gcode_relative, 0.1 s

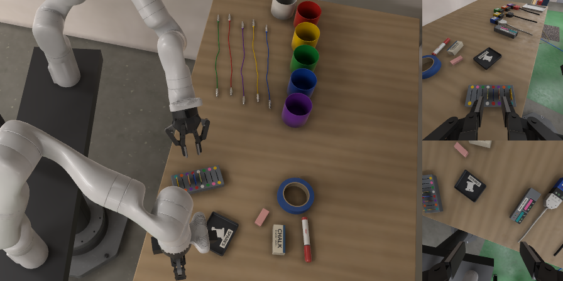R 511 -397 229, 2 3 -100, 19 -98 -3, 85. L 530 -58 142, 20 -66 -73, -96 -28 -1, 31. Camera 556 -736 1450, 2 47 -88, 100 2 4

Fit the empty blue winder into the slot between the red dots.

T1 G91 G1 X0.1 Y0.1 Z0.0
T2 G91 G1 X-0.6 Y0.9 Z0.2 A-0.1 B0.5 C0.1 S70.5
